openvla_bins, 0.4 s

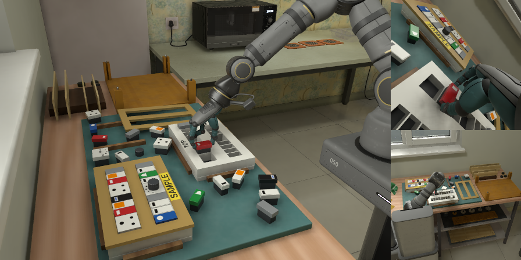R 19 35 884, 0 88 47, -93 17 -31, 25, tips 13 13 105, 13 63 105, 6 38 52. Base. Camera 1321, 0 -89 -46

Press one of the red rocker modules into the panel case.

128 131 130 128 128 128 28 129 144 121 130 114 121 128 127 129 128 128 128
